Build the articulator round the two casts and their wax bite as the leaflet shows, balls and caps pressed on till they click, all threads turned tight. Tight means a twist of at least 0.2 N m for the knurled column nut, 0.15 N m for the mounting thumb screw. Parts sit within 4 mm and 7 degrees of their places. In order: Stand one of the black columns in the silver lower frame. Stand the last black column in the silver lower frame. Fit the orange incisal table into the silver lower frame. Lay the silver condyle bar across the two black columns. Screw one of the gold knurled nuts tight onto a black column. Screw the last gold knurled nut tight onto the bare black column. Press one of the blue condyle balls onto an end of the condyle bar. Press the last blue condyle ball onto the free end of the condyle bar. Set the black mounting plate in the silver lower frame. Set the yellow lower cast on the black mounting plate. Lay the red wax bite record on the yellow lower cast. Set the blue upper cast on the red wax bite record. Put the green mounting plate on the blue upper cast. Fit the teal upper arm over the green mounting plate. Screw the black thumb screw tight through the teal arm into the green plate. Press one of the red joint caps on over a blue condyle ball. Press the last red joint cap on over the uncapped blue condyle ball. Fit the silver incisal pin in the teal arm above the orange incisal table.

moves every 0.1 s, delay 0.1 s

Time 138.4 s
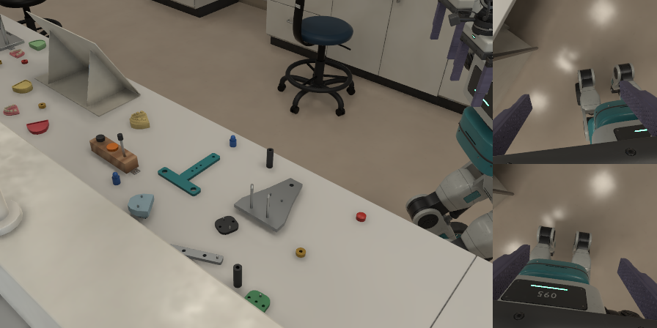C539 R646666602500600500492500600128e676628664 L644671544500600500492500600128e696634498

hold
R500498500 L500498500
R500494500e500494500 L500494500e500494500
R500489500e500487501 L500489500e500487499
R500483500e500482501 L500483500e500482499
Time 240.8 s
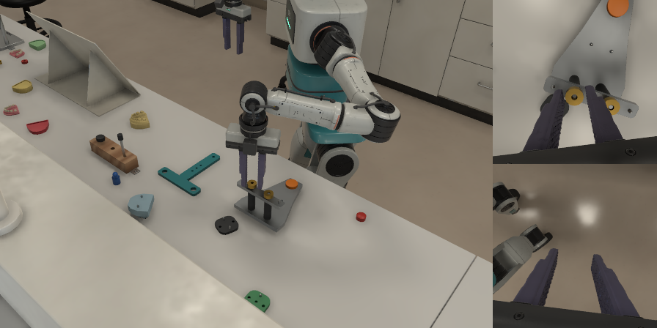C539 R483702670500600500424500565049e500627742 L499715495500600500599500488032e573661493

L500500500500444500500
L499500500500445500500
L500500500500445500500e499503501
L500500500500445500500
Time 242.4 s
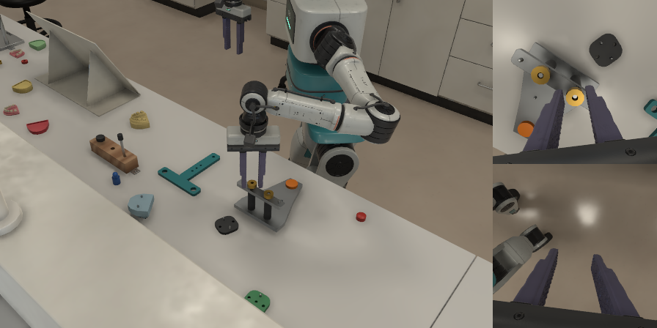C539 R483702670500600500424500565049e500627742 L499715495500600500401500486032e573662493

L500500500500468500500
L500500500500489500500
hold
hold
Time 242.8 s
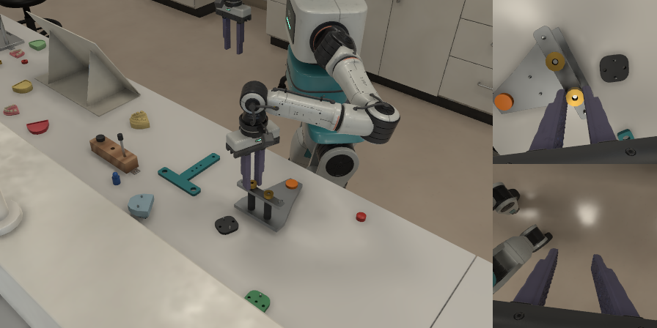C539 R483702670500600500424500565049e500627742 L499715495500600500414500448023e573662493

hold
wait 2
L500500500500524500500
L500500500500548500500
L500500500500555500500e501501500
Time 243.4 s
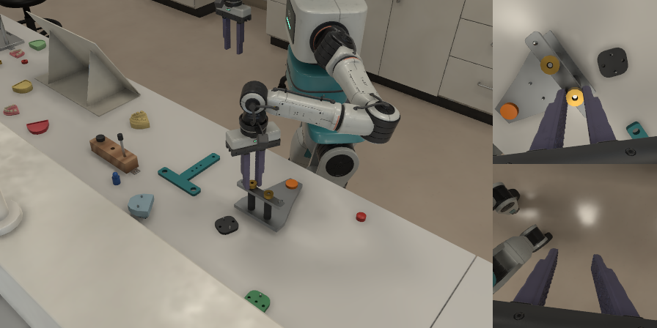C539 R483702670500600500424500565049e500627742 L499715495500600500404500472023e573662493

L500500500500555500500
L500500500500555500500
L500500500500555500500e500503501
L500500500501556500500
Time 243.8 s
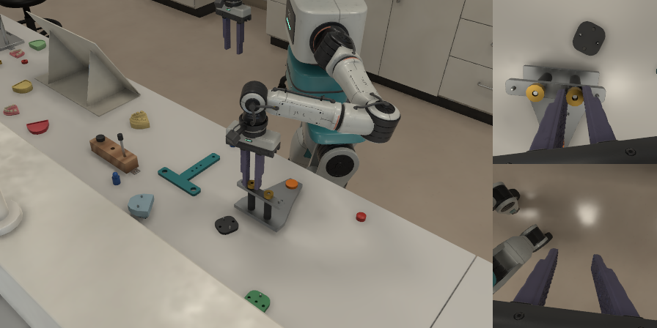C539 R483702670500600500424500565049e500627742 L499715495500600500415500553023e573662493

L501500500501556500500
L501500500500555500500
L501500500500555500500e500502500
L501500500500556500500
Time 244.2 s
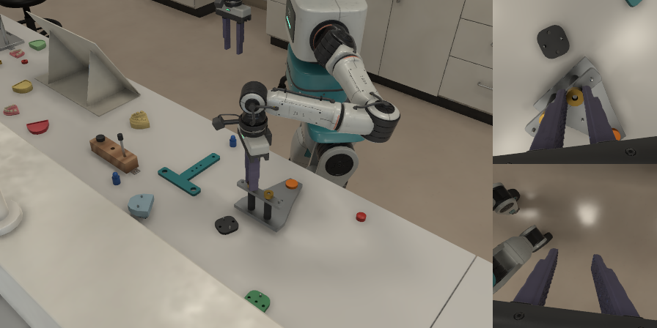C539 R483702670500600500424500565049e500626742 L499715495500600500484500599023e573661493

L501500500500556500500
L501500500500555500500
L501500500500555500500e500500500
L501500499500555500500
